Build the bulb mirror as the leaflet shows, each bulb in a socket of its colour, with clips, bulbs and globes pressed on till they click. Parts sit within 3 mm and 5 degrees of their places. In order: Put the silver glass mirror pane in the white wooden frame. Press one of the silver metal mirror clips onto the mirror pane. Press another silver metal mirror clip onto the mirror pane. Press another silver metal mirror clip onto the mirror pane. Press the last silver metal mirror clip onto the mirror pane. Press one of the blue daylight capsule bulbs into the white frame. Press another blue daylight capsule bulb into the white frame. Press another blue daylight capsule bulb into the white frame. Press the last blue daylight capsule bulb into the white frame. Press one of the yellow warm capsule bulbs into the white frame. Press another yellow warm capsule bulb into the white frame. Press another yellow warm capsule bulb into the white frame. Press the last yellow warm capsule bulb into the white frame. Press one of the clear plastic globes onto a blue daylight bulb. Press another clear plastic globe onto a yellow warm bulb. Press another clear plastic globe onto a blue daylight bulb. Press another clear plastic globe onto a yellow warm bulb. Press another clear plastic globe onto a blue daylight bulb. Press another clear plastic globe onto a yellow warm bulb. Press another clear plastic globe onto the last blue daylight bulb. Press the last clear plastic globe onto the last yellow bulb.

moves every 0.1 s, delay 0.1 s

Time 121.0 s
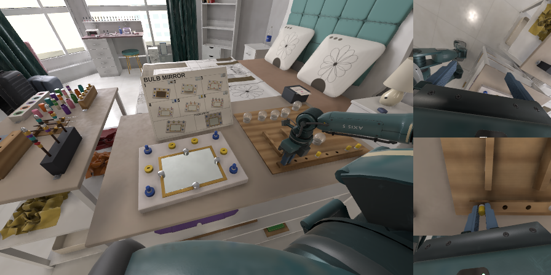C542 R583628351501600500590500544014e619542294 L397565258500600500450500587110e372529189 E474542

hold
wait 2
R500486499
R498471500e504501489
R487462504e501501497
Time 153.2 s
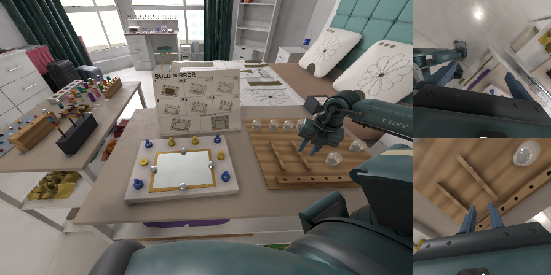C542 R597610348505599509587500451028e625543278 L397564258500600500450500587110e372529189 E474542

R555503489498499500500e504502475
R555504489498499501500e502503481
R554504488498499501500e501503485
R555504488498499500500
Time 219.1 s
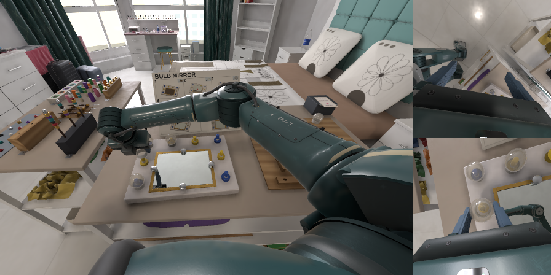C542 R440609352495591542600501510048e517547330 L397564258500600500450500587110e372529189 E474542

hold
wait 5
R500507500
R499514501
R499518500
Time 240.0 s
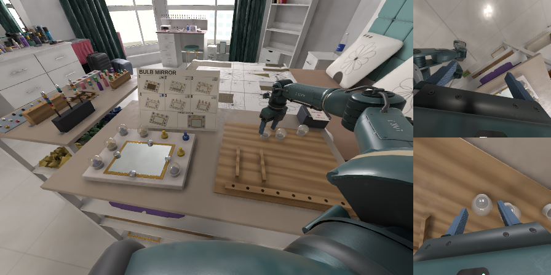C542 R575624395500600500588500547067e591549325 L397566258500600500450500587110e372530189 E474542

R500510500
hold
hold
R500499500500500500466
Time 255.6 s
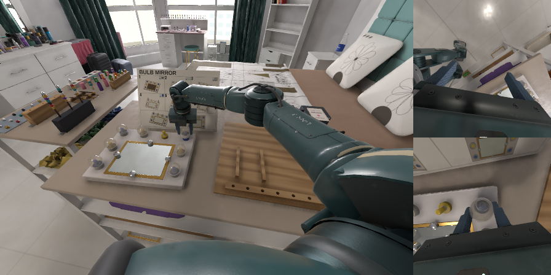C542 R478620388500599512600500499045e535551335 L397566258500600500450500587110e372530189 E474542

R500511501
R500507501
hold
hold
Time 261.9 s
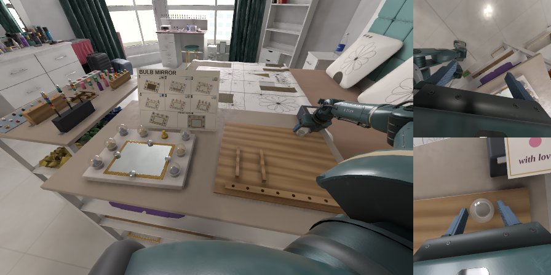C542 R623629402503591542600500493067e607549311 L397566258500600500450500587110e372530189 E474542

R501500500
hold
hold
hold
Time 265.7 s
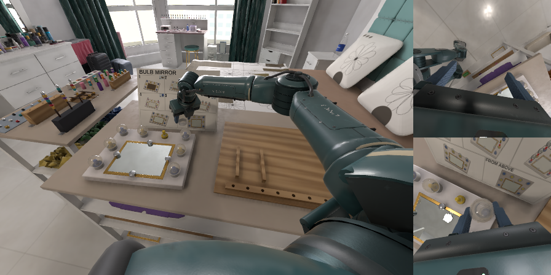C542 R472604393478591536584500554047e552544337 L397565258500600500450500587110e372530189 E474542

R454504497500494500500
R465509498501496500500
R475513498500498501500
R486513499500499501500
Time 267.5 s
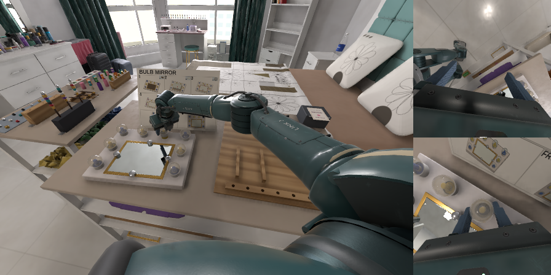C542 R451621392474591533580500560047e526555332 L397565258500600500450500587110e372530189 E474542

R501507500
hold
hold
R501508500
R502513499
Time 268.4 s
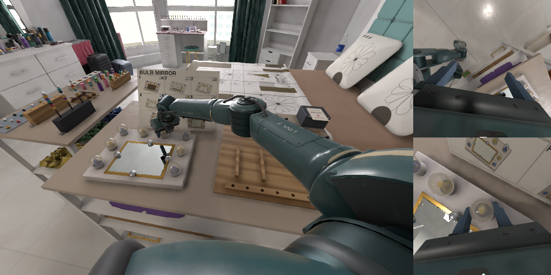C542 R451623393473589535580500561047e526557333 L397566258500600500450500587110e372530190 E474542

hold
R504526498
R505529498
R505529498
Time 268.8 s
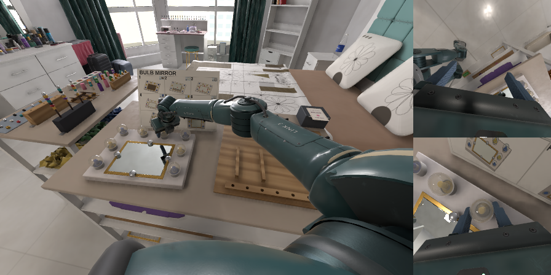C542 R451624394472589536580501560047e526557333 L397566258500600500450500587110e372530190 E474542

hold
hold
R503515499
R501503500497500496517
R501501500
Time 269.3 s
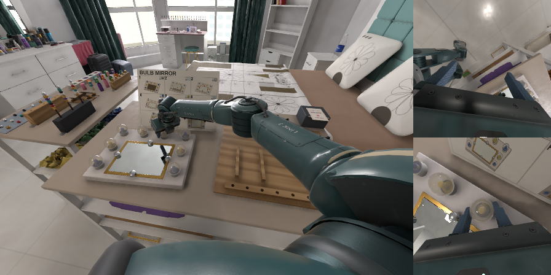C542 R451624393472589535580501560047e526557333 L397566258500600500450500587110e372530190 E474542

R499496501
R500496499500500499500
R500499500
hold
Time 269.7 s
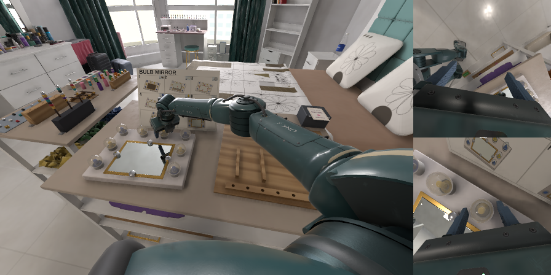C542 R452623393474591534580500560064e525556332 L397565258500600500450500587110e372530189 E474542

hold
hold
R500486500
R501472499
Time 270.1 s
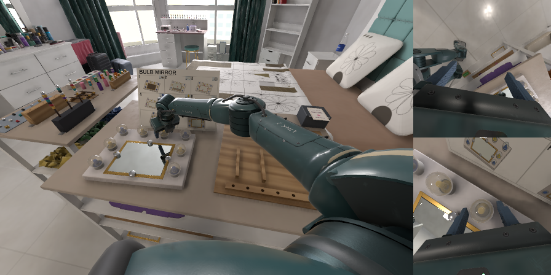C542 R452623392475591533580500560064e525556332 L397565258500600500450500587110e372530189 E474542

R509460494499500499500
R519457486497501497540
R528458480494502496540
R534463475492502495540
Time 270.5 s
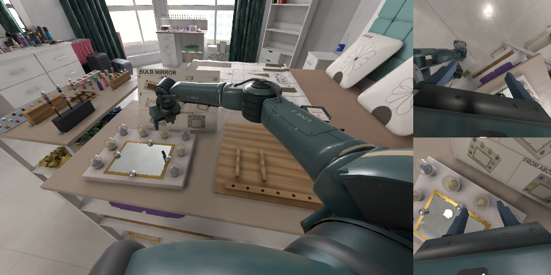C542 R457607389477592532580500559069e533548335 L397565258500600500450500587110e372530189 E474542

R537464473491502494536
R537465473491501494500
R538465473491501494500
R538465473491502494500
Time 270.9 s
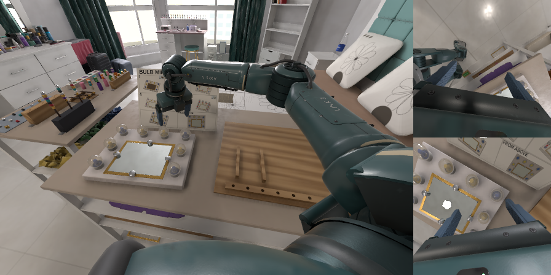C542 R472591378485597521582500557105e547539337 L397565258500600500450500587110e372530189 E474542

R537465473491502494500e525478497
R537465472491502493500
R538465472491502493500
R536467474491502494500
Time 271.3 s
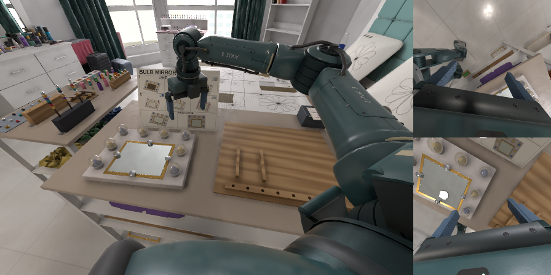C542 R487576366494599510584500554110e559530336 L397566258500600500450500587110e372530189 E474542

R530473479493501495500
R520481485495501497500
R511490492497501498500
R504496497
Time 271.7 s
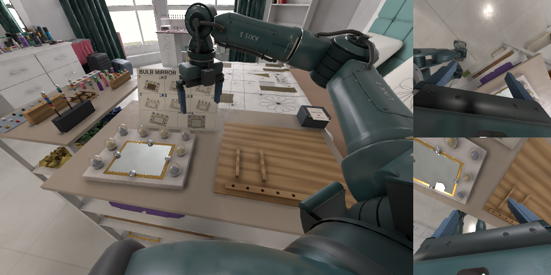C542 R498566358499600501585500552110e567526334 L397566258500600500450500587110e372530189 E474542

hold
hold
hold
hold
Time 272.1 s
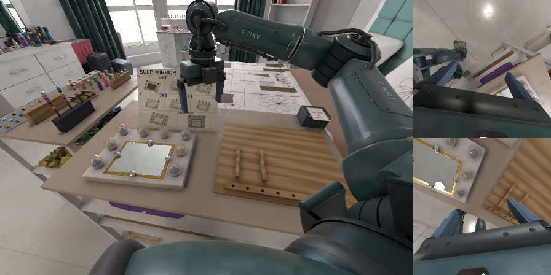C542 R498565358500600501585500552110e568525334 L397566258500600500450500587110e372530189 E474542

hold
hold
hold
hold
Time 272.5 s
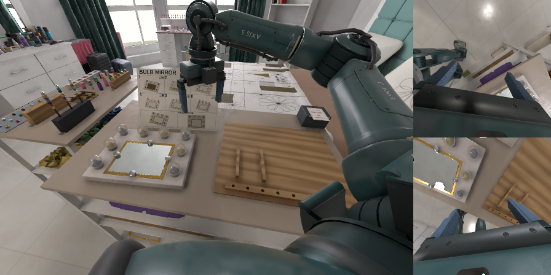C542 R498566358500600501585500552110e568525334 L397566258500600500450500587110e372530189 E474542

done
